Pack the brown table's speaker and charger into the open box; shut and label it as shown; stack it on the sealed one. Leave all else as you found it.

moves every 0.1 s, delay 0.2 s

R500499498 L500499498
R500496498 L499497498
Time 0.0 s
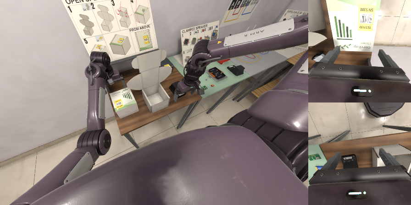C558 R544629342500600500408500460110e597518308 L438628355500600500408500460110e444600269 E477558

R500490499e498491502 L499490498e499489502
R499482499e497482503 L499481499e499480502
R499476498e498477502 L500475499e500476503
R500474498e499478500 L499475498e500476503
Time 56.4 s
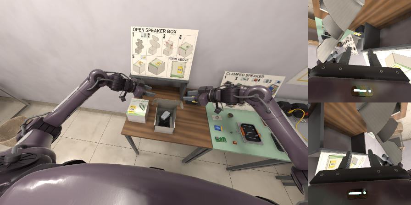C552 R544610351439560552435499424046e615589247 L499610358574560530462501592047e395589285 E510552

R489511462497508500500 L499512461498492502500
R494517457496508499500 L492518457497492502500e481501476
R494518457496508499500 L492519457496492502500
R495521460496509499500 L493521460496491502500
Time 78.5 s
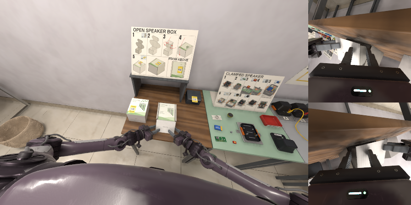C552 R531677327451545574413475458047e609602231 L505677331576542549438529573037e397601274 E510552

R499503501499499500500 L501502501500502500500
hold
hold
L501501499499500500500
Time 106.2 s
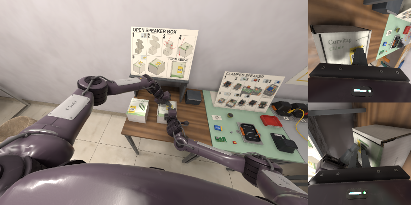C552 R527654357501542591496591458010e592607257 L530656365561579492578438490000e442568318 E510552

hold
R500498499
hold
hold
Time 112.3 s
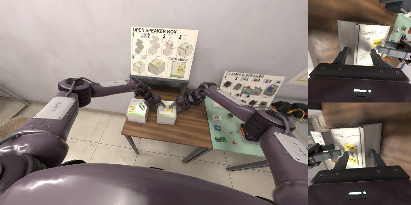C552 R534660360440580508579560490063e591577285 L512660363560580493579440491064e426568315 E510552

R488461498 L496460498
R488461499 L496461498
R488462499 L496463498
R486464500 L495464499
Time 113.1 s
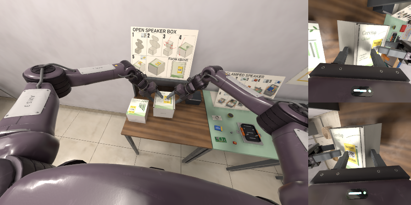C552 R526633361440580508579560490063e596568286 L505633363560580493579440491064e413553313 E510552

R455496501500500502500 L463496500
R455496501501501502500 L463497501500502498500
R456496500 L464497501
R456497500 L465496500
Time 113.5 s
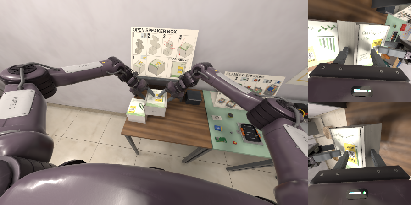C552 R512631361440580508579560489063e589568290 L490630364560580493579439490064e405551308 E510552

R456497500 L464496500500501499500
R456496500500501502500 L464497500
R456496500 L464497500
R459496500 L467497500500501498500e496494496
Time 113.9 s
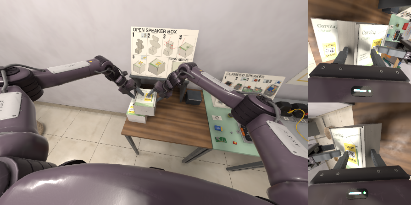C552 R494631362440580508579560489063e578569295 L472630365560579492579439489064e398549304 E510552

R473496500e476495506 L482497499
L497497498500501499500
hold
R499496497501500502500
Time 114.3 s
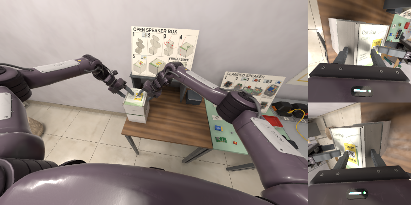C552 R480630363441580508579560488063e568567298 L458630366560579492578439489064e396547300 E510552

hold
hold
R495497498 L504497498
hold
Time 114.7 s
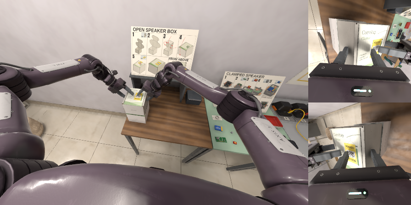C552 R479630363440580509579560488063e567567298 L458630366560580491579440488064e395546301 E510552

hold
hold
R498500498 L506500497
R498504499 L506504497
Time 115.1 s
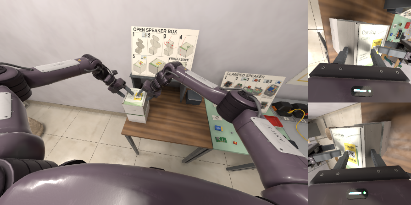C552 R479630363440580509579560488063e567567298 L458630366560580491579440489064e396546301 E510552

R498507499 L507507498
R498506498 L507506499
R498502498 L506502498
hold
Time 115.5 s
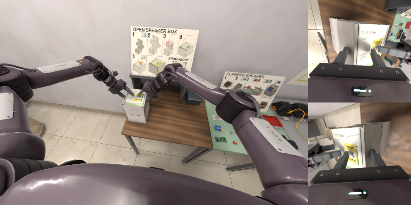C552 R480633364440580509579560488063e567568298 L458632366560580491579440489064e396547301 E510552

hold
R500499498 L503499498
R503499498 L500499498
R507499497 L496499499
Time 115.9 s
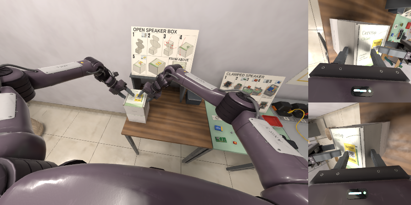C552 R480633364440580509579560488063e567568298 L458633367560580492579440488064e396548302 E510552

R513497496 L490497500
R522487495 L481487501
R529475494 L473475502
R533467493 L469467503
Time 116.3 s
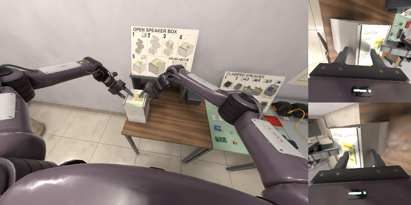C552 R483633363439579509578561488062e570569297 L456633367561579491578439488062e396548301 E510552

R535465492 L467465503
R535465493 L466465503
R533468494 L469467503
R520480495 L482479502
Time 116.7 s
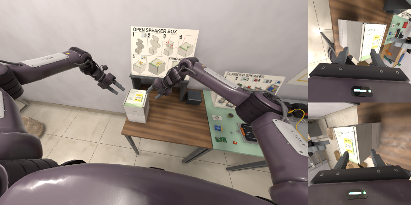C552 R496621361439579510578562488062e583565294 L442621369561579491578438488062e394542299 E510552

R507493497 L495493500
hold
hold
hold
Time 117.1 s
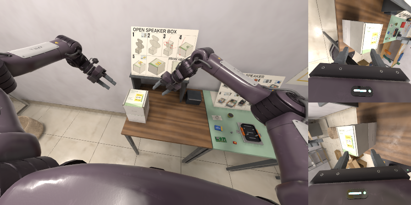C552 R505612360439579510578562488062e590561292 L433612371561579491578438488062e395537300 E510552

hold
L502498497
R502499497 L503498496
R502499497 L503498496
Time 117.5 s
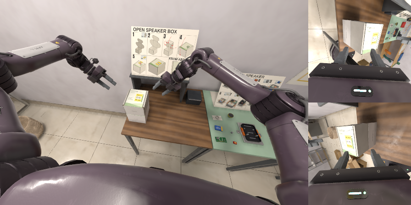C552 R505612360439579509578562488062e590561291 L433612370561579491578438488062e395537299 E510552

hold
L501499498
hold
hold
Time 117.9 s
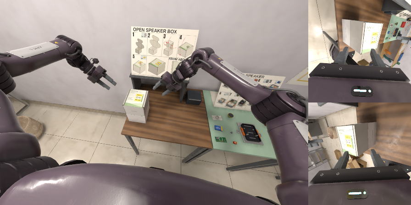C552 R505612359439579509578562488062e590561291 L434612370561579491578438488062e394537299 E510552

hold
hold
hold
hold
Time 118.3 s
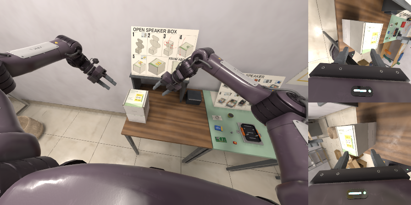C552 R505612359439579509578562488062e590561291 L434612370561579491578438488062e394537299 E510552

hold
hold
hold
hold
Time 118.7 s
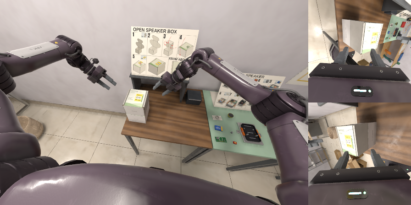C552 R505612359439579509578562488062e590561291 L434612370561579491578438488062e394537299 E510552

done
